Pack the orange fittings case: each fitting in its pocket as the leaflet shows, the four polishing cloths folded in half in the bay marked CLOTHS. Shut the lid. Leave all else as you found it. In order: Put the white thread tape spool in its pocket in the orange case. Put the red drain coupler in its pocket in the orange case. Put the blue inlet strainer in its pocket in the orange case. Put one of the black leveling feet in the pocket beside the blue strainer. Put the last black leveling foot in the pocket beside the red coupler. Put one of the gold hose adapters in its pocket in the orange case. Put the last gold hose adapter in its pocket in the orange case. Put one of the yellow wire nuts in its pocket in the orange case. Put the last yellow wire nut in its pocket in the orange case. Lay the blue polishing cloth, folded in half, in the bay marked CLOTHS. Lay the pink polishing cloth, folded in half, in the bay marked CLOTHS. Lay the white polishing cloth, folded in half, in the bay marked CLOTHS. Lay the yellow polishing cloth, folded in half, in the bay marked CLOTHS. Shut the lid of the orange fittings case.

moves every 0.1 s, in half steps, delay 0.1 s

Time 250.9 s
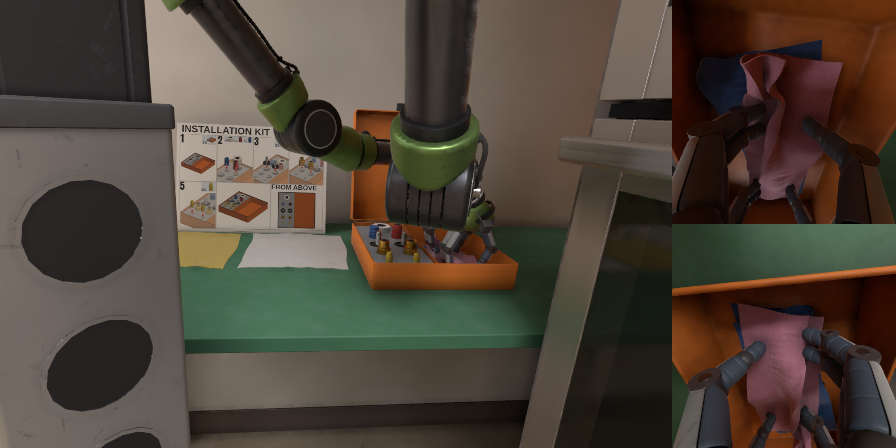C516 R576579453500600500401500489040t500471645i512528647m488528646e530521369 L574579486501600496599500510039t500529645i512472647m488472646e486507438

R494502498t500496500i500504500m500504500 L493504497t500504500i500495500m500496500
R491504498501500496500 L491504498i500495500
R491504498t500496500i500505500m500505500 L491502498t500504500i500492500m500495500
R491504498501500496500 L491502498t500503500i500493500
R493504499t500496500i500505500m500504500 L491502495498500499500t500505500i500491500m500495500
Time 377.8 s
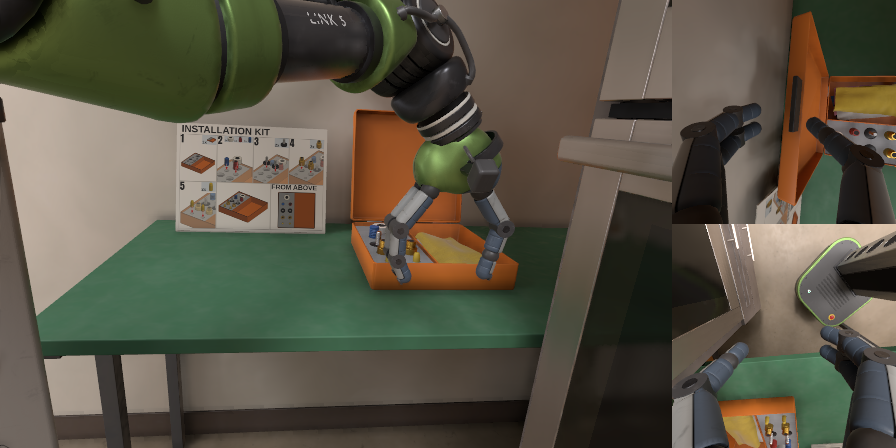C516 R532540352500600500400500490079t500451645i512548646m488548646e461486282 L544482528542585532511530405050t500534646i512467646m488467647e464449462

L502508497500502500500
L507520498t500499500
L514534498t500496499i500503500m500503500
L517540498t500496500
L519544495t500499500i500501500m500501500
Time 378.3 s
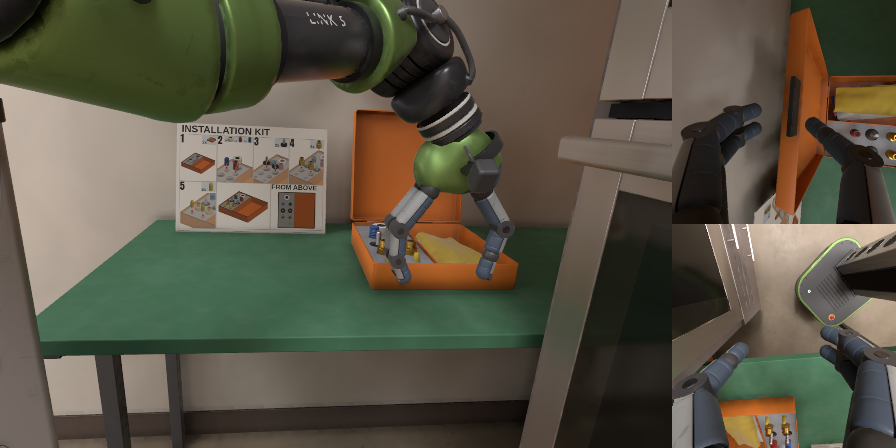C516 R532540352500600500400500490079t500451645i512548646m488548646e461486282 L546487528542585531510530405045t500531645i512469647m488469647e465448462

L519544492t500496499i500503499m500503499
L516538489t500496500i500503500m500503500
L514528488t500496500i500505500m500505500
L507516488
L505508486503500500500t500498500i500502500m500502500
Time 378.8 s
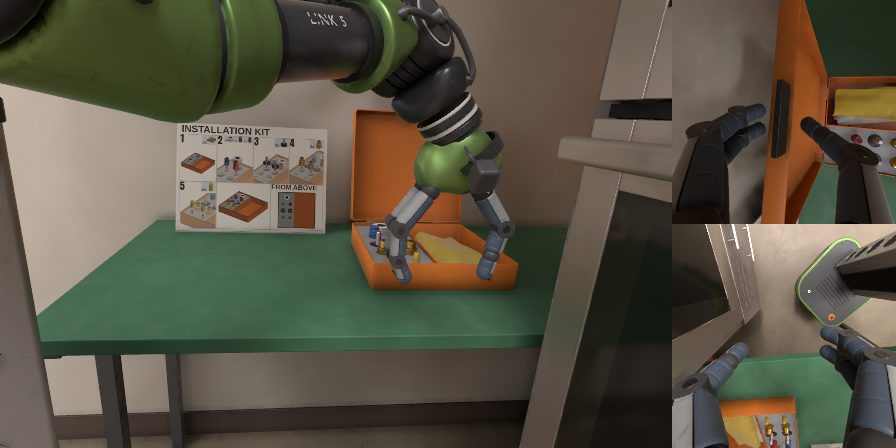C516 R532540352500600500400500490079t500451645i512548646m488548646e461486282 L549494526542585531510530405036t500527645i512473646m488474646e467447460

L501500483t500495499i500503500m500503500
L501494478503500500500t500496500i500504500m500504500
L500488470503500500500i500504500
L502488464504500501500t500499500i500501500m500501500
L503486457504500501500t500498499i500501499m500501499
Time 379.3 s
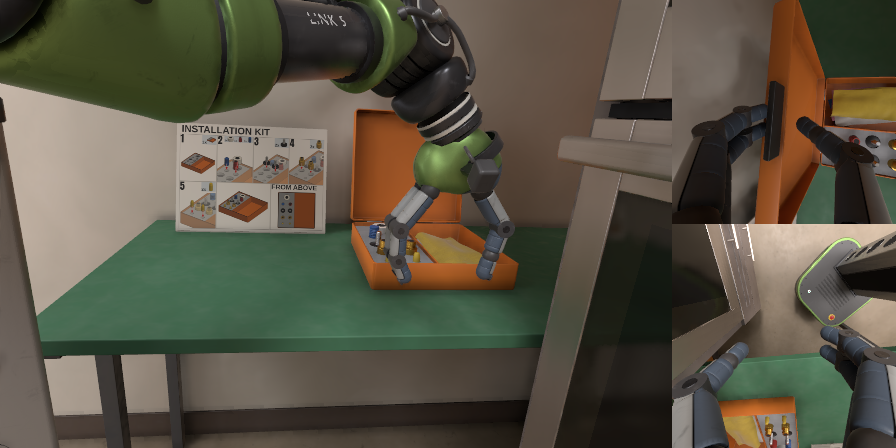C516 R532540352500600500400500490079t500451645i512548646m488548646e461486282 L550494522542584533510532406029t500522645i512476647m488477646e466453457

L502486454506500499500t500497499i500503499m500503499
L502486451506500499500t500497499
L503488447506500499500t500498500m500502500
L504488445506500502500
L505490441506500502500t500499500i500502500m500501500
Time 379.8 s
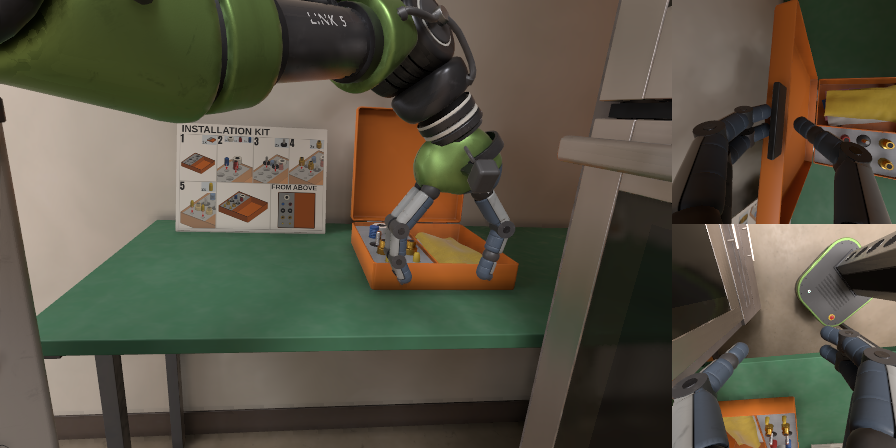C516 R532540352500600500400500490079t500451645i512548646m488548646e461486282 L551491512542583537510536407023t500519644i512478646m488479646e466461450

L506492436507500500500t500498500i500502500m500501500
L504498432510500500500i500502500m500502500
L503502430510500500500i500502500
L505506428512500501500t500499500i500502500m500502500
L503508430512500501500t500499500i500502500
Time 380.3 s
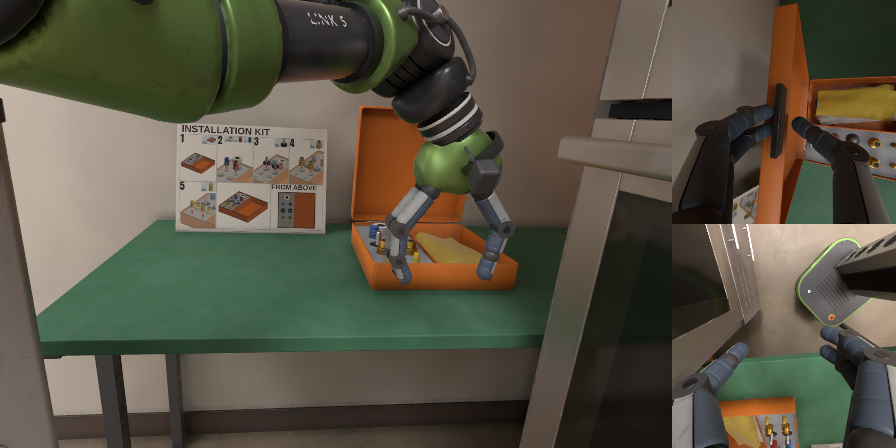C516 R532540352500600500400500490079t500451645i512548646m488548646e461486282 L553491497542580543509543410019t500517644i512481646m488482646e465470440

L506510429513500503500t500498500i500502500
L505514431513500503500i500502500m500501500
L505516431513500503500i500502500m500502500
L505520431514500501500t500500501i500503501m500503501
L504522435514500501500t500503501i500503501
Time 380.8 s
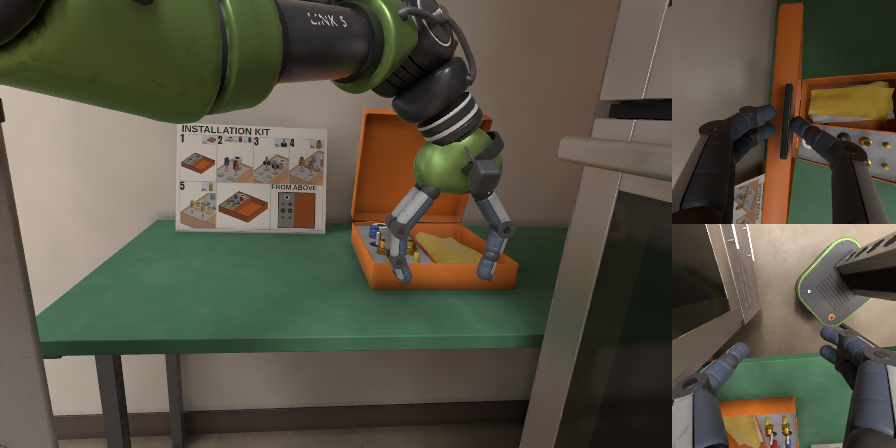C516 R532540352500600500400500490079t500451645i512548646m488548646e461486282 L554494484540577550509551414015t500516645i512483646m488484646e463477429

L503522440513500500500t500501500i500499500m500499500
L502522444512500501500t500496499i500503499m500502499
L503522450512500501500
L503520457510500500500t500495499
L501516466507500500500
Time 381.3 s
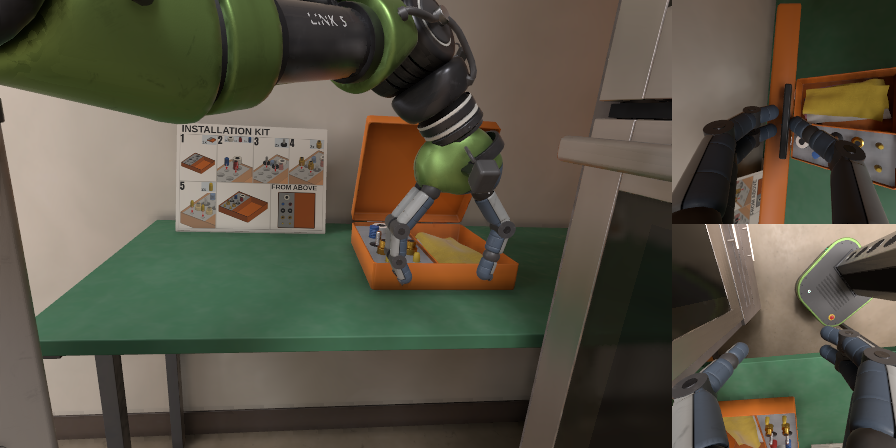C516 R532540352500600500400500490079t500451645i512548646m488548646e461486282 L555499472540572556508558419010t500513644i512486646m488486646e460483421

L499512474506500499500m500501500
L498508483t500498500i500501500m500501500
Lm500501500
Lt500504502i500499501m500500501
Lm500499501
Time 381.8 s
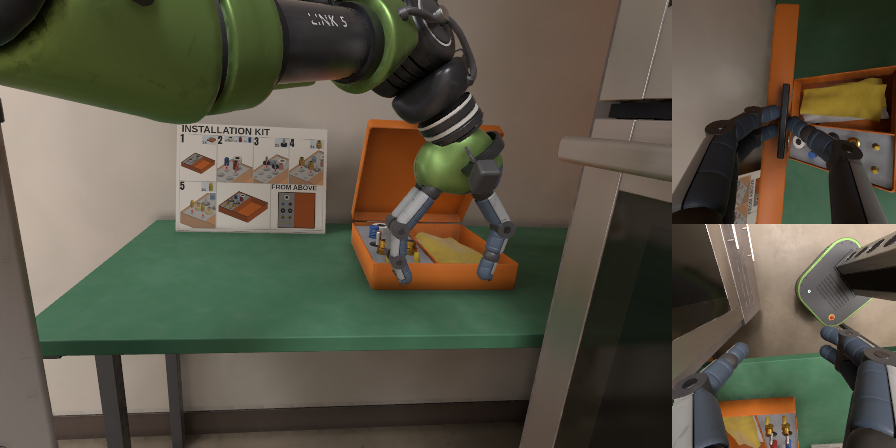C516 R532540352500600500400500490079t500451645i512548646m488548646e461486282 L555501469540571558508560421009t500512645i512487646m488487646e459484418

Lt500505502
L497498500t500502500
Lt500501500
hold
L496498502t500499500
hold
Lt500498499
hold
Lt500498499
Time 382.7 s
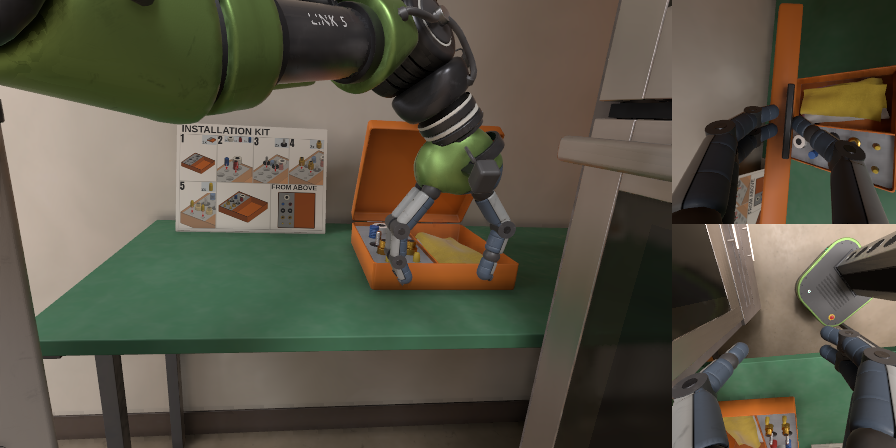C516 R532540352500600500400500490079t500451645i512548646m488548646e461486282 L555501469540571558508560421013t500516646i512486647m488486646e459484418

hold
Lt500498499
L497500500502500501500t500501500i500497500m500497501
L498500499
L500502493504500501500t500505500i500495500m500493501
L501506486507500500500t500504500m500493500
L501510478510500500500t500506500i500495500m500491500
L501516468512500501500i500496500m500494500
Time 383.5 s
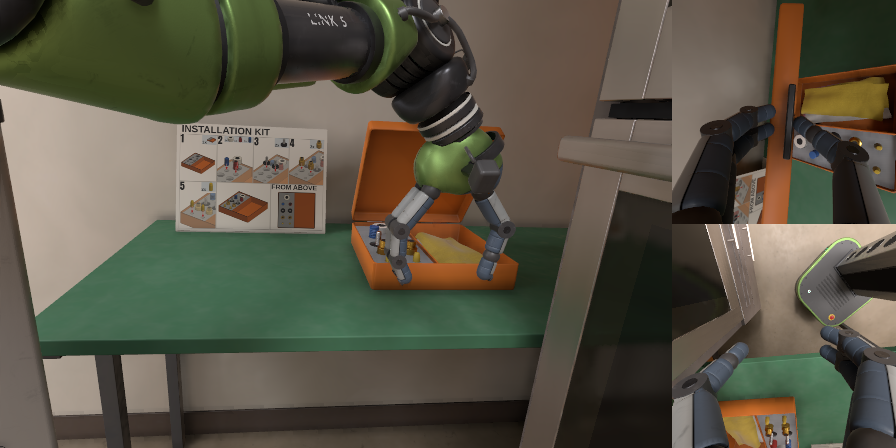C516 R532540352500600500400500490079t500451645i512548646m488548646e461486282 L556501468539569560508563422023t500521646i512481647m488480647e458485417

L502522461514500501500t500506500i500494500m500496500
L501528456516500502500
L501532453516500502500t500507500i500494500m500497500
L502538451514500501500
L502542451513500500500
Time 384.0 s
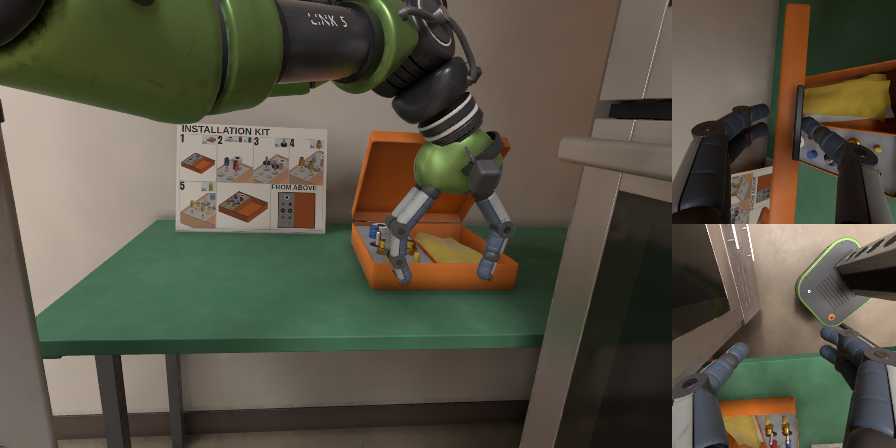C516 R532540352500600500400500490079t500451645i512548646m488548646e461486282 L557508459538563568507571430041t500531646i512473647m488473647e456488410

L503550450512500501500t500501499
L503554450512502501500
L503558450510500500500t500499500
L502562451507500500500t500498500
L501564453507500500500t500497500
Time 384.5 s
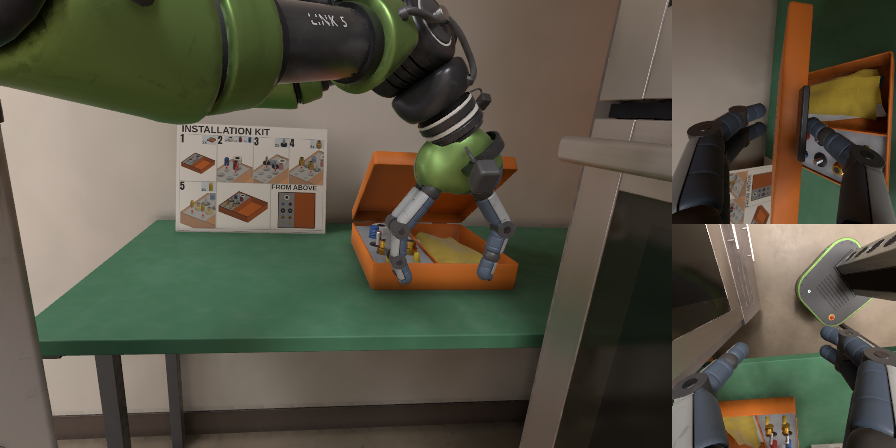C516 R532540352500600500400500490079t500451645i512548646m488548646e461487282 L558518449538558572507576436043t500533645i512472647m488473647e452490404

L500568457
L500570460506502499500t500497500
L501570463506500499500t500497500
L498568466507500500500t500497500
L499568469507500500500t500497500
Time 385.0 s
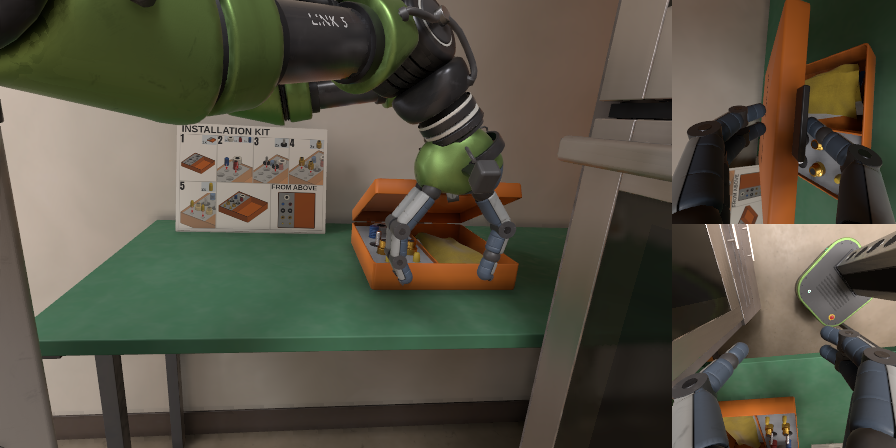C516 R532540352500600500400500490079t500451645i512548646m488548646e461487283 L559533441538555575506579439041t500530645i512472647m488473647e451491401

L499568474
L500566477506502499500
L499564482506502499500
L498560483507502500500
L498556486506500502500
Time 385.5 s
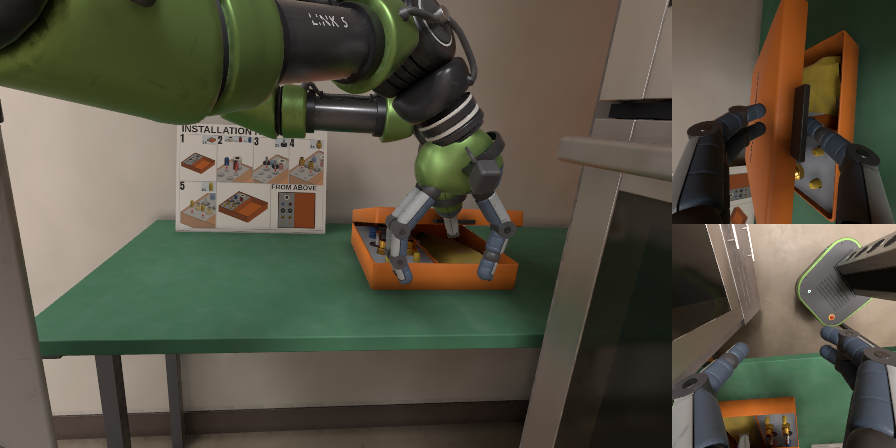C516 R532540352500600500400500490079t500451645i512548646m488548646e461487283 L559547436538551577506582443040t500529646i512472647m488473647e452490399

L497550490504500501500
L496544492503500500500t500498499
L498538493503500500500
L496532495503500500500
L498526496503500500500
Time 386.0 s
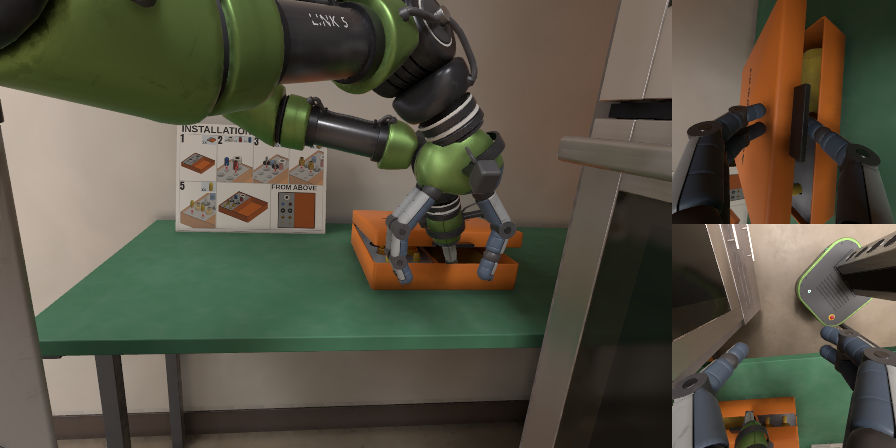C516 R532540352500600500400500490079t500451645i512548646m488548646e461487282 L559558434537548579505584446039t500528645i512472647m488473647e456489398

L497522498503500500500
L497516498
L497510498t500499500
L496506499
hold
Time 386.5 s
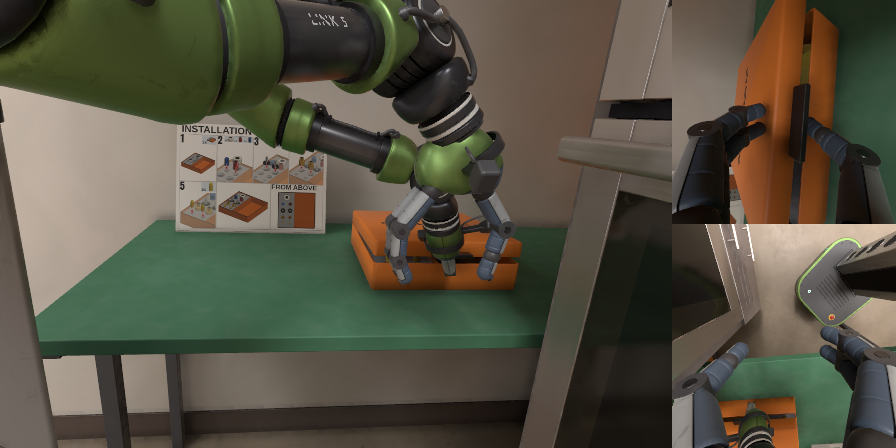C516 R532540352500600500400500490079t500451645i512548646m488548646e461487282 L559562433537547580505585448040t500529645i512472647m488473647e457488397

L497500500
hold
Lt500499500
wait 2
L497500500
L497502500
L497504500
L497504500
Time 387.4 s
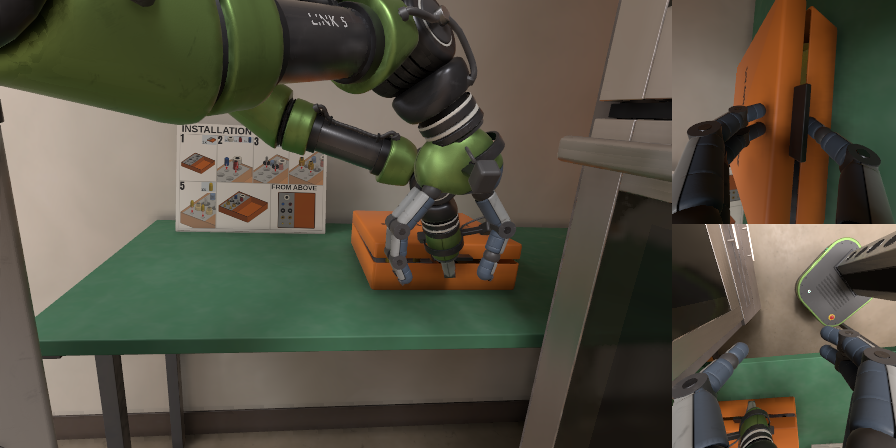C516 R532540352500600500400500490079t500451645i512548646m488548646e461487282 L559563433537547580505585447040t500529645i512472647m488473647e458487397

L497504500
L497504500
L497504500
L497504500
L498504499
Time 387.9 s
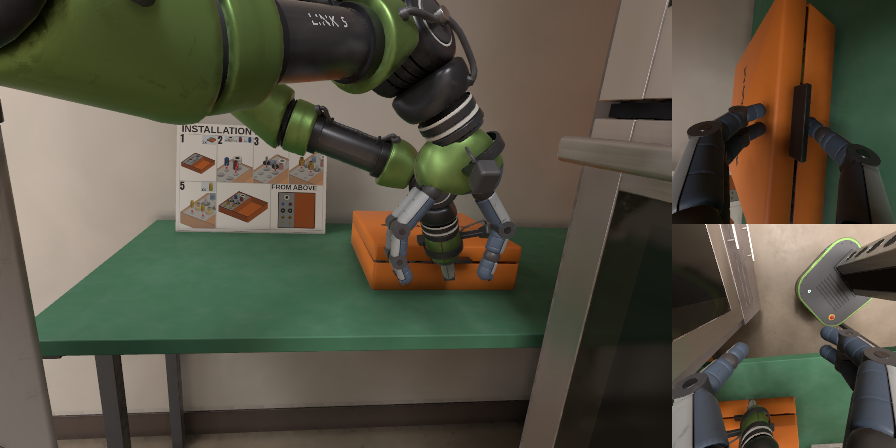C516 R532540352500600500400500490079t500451645i512548646m488548646e461487282 L559564433537547580505585447040t500529645i512472647m488473647e459487397

L498504499t500498500
hold
L497504500
L497504500
L497504500502500501500
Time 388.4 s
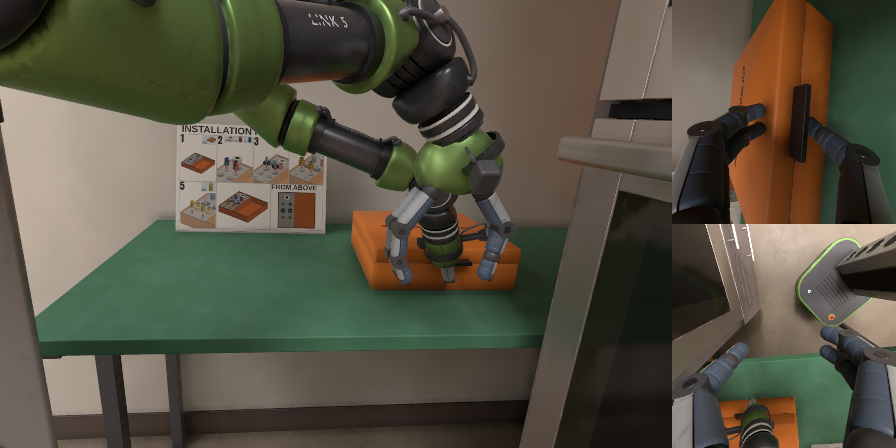C516 R532540352500600500400500490079t500451645i512548646m488548646e461487283 L559565433537547580505585447040t500529646i512472647m488472647e460486397

L496504499
L496506499t500501500
L497506500m500501499
L497506500
L496506502m500503499
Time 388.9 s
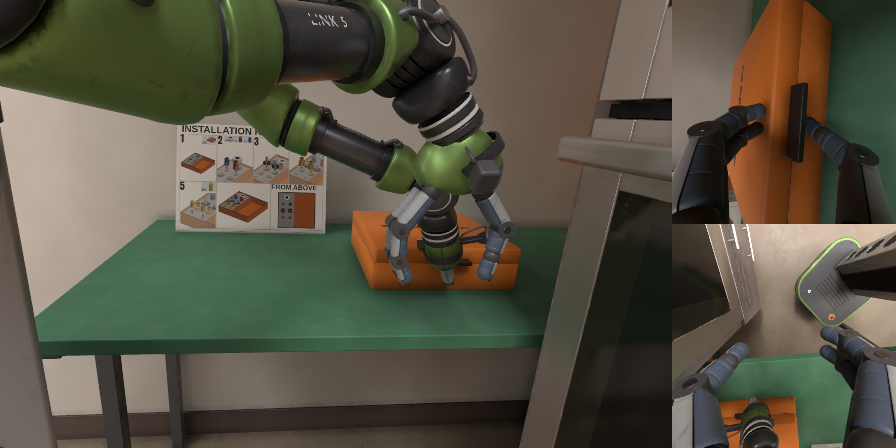C516 R532540352500600500400500490079t500451645i512548646m488548646e461487283 L559566433537547580505585448041t500529646i512472647m488469647e461485397

L496508502m500504500
L496508502498500499500m500505500
L496508502m500507500
L496508502
Lm500509499
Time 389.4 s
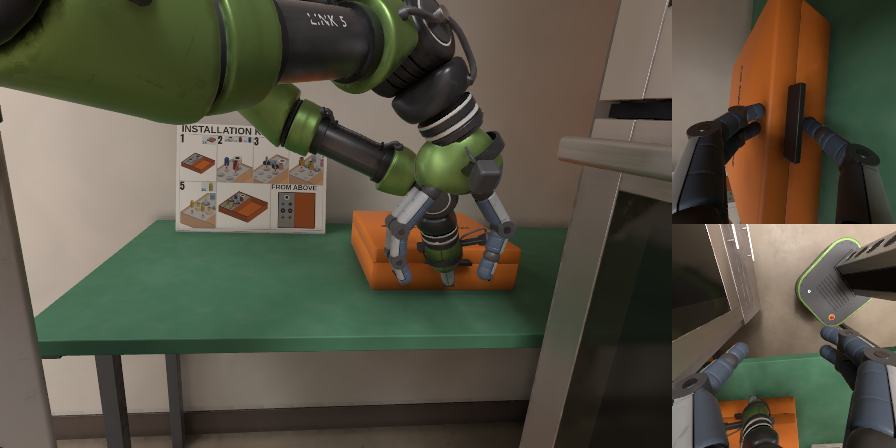C516 R532540352500600500400500490079t500451645i512548646m488548646e461487283 L559567433537546581505586449043t500529646i512471647m488467647e462485397

Lm500510499
L498500503500500500500i500502500m500512499
Li500502499
Lm500513498
Lm500513498
Li500499500m500513498
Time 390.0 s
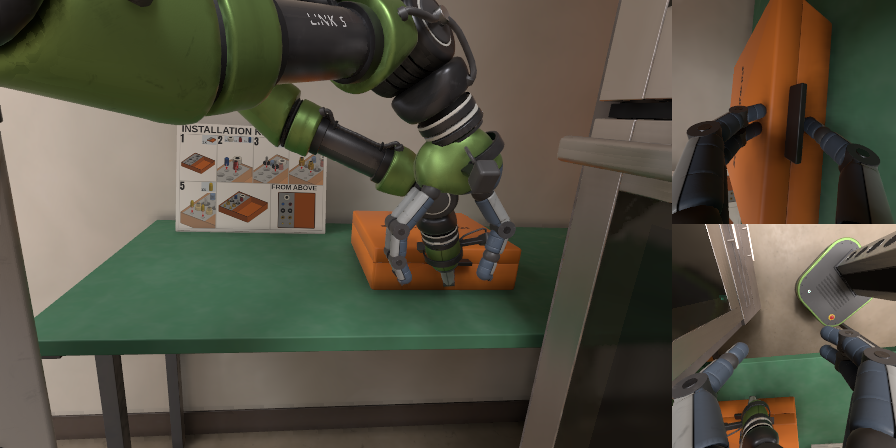C516 R532540352500600500400500490079t500451645i512548646m488548646e461487283 L559566433537545581505586449041t500529646i512473646m488470647e461485397

L497504500497500500500m500513498
L496502502t500505500i500494501m500508499
Lm500507498
L496502499t500506500i500494500m500505498
L496500495t500505500i500495500m500503499
L497498488t500505500i500495500m500500499
L496494479t500505500i500495500m500498500
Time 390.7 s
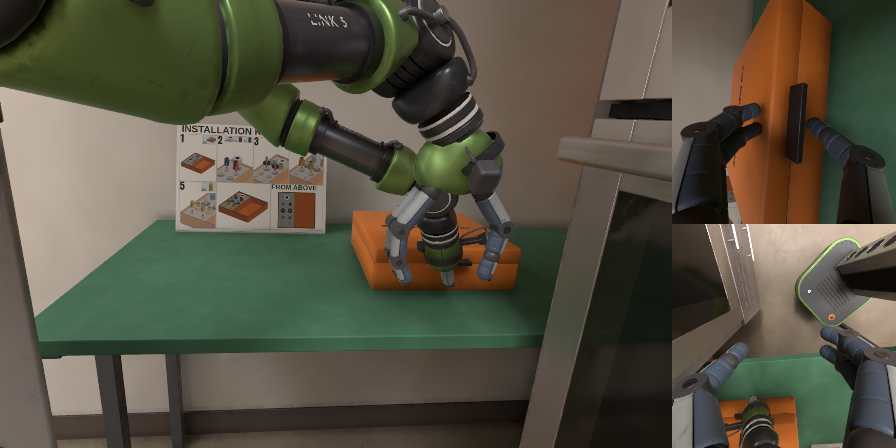C516 R532540352500600500400500490079t500451645i512548646m488548646e461487283 L559566433537546581505586449052t500536646i512465647m488469646e461486397

L493492472t500505500i500495500m500496500
L491486466t500505500i500495500m500493500
L491480466t500505500i500495500m500491501
L493468472t500508500i500492500m500487501
L495458481m500490500
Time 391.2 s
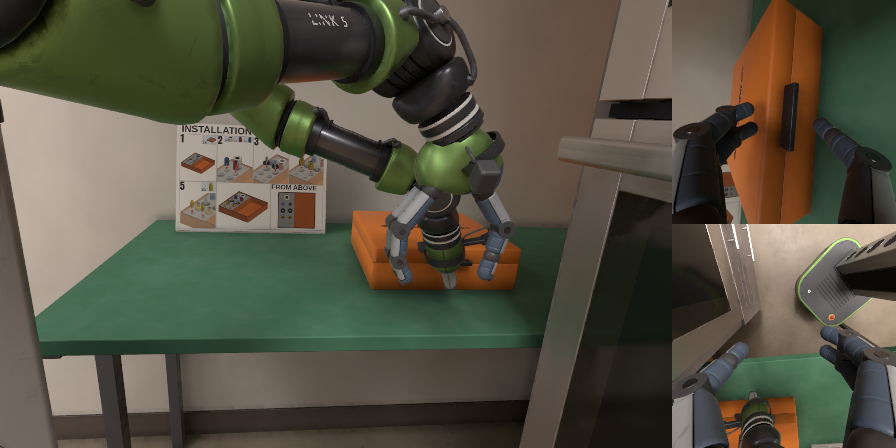C516 R532540352500600500400500490079t500451645i512548646m488548646e461487282 L558564427537547580505585448067t500543646i512458647m488460647e458487395

L494448491498500499500
L493440500
L491432508494500498500
L488426516488500499500
L485422526484500498500
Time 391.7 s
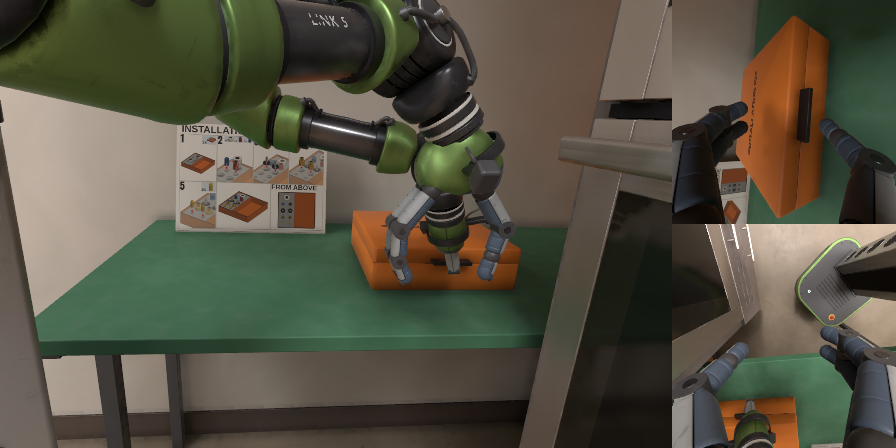C516 R532540352500600500400500490079t500451645i512548646m488548646e461487283 L558552426538548579505584446079t500549646i512453647m488452646e451491395

L483420532484500498500
L482422537484500498500
L481424538486500499500
L477428540488498499500
L474430543488498499500
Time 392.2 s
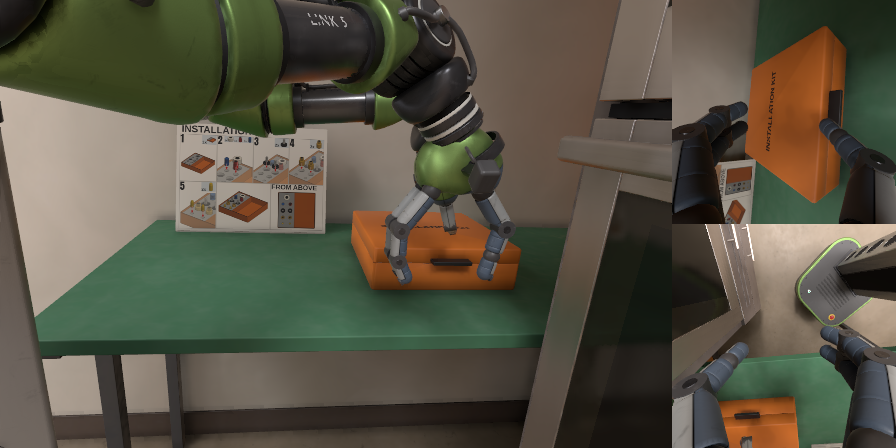C516 R532540352500600500400500490079t500451645i512548646m488548646e461487283 L554536432538557572506577436080t500549646i512453647m488452646e445493399

L473434545488498499500
L472438547490500500500
L472446547493500500500
L473452542494500498500
L475460539494500498500
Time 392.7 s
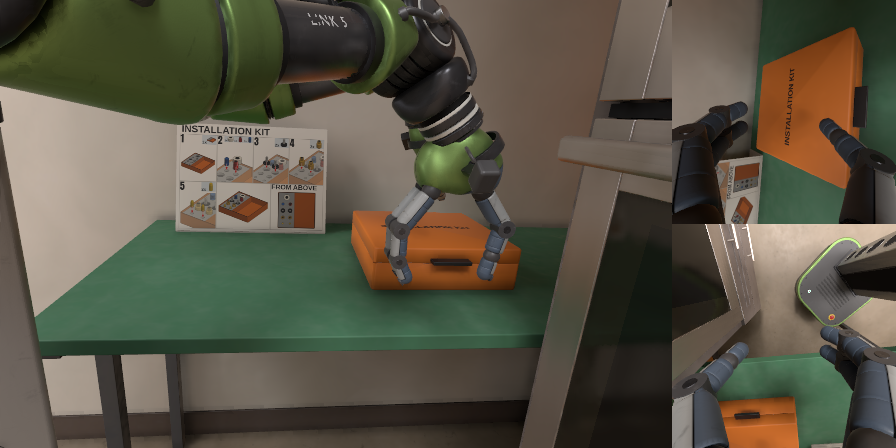C516 R532540352500600500400500490079t500451645i512548646m488548646e461487283 L549524442539562568506572431080t500549646i512452647m488452646e443494402

L480468533
L487480520
hold
L497496500500498500500
hold
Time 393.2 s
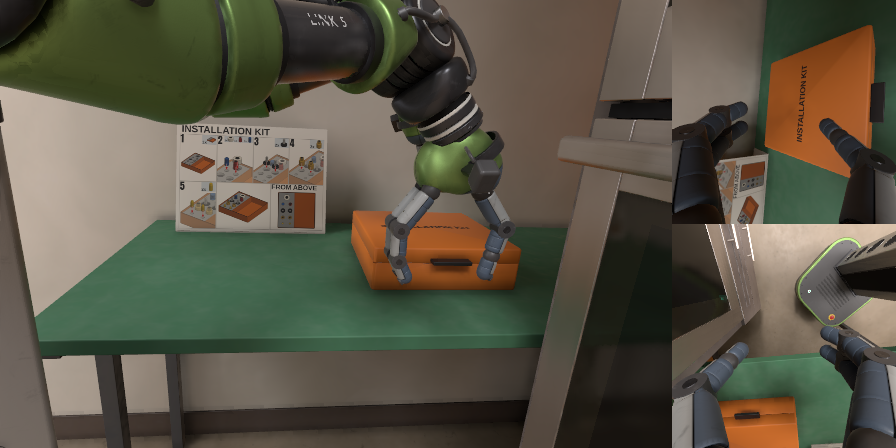C516 R532540352500600500400500490079t500451645i512548646m488548646e461487283 L546519447539564567507570429080t500549646i512452647m488452646e442494404

hold
hold
hold
hold
hold
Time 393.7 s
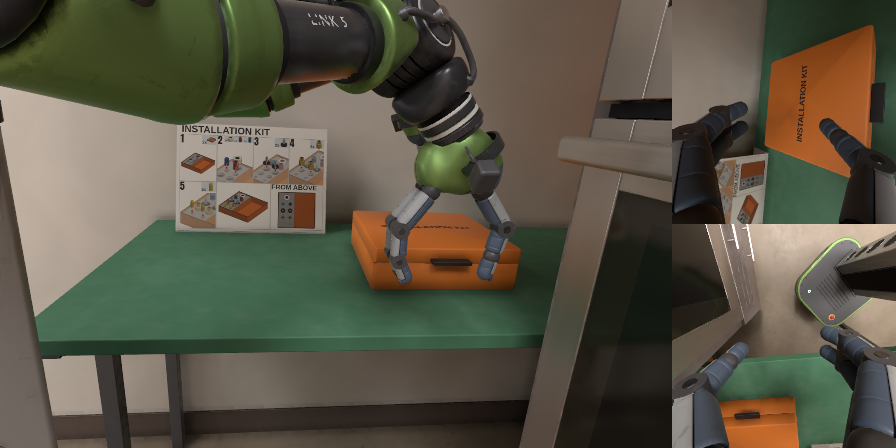C516 R532540352500600500400500490079t500451645i512548646m488548646e461487283 L546519447539564567507570429080t500549646i512452647m488452646e442494404

hold
hold
hold
hold
hold
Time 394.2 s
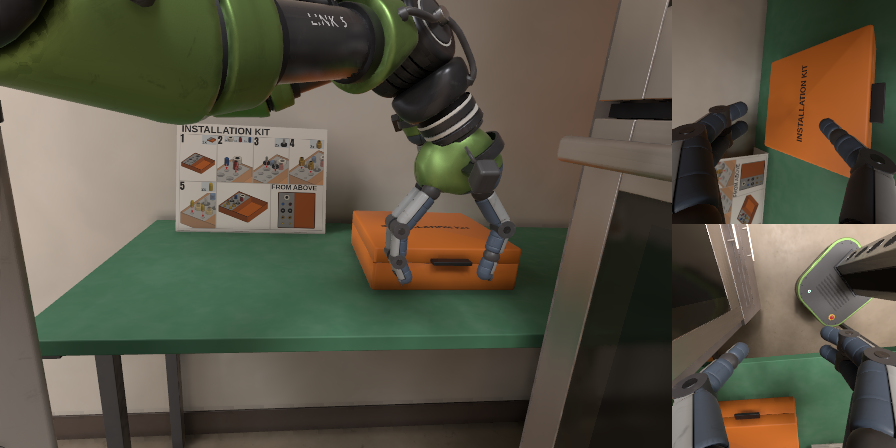C516 R532540352500600500400500490079t500451645i512548646m488548646e461487283 L546519447539564567507570429080t500549646i512452647m488452646e442494404

done
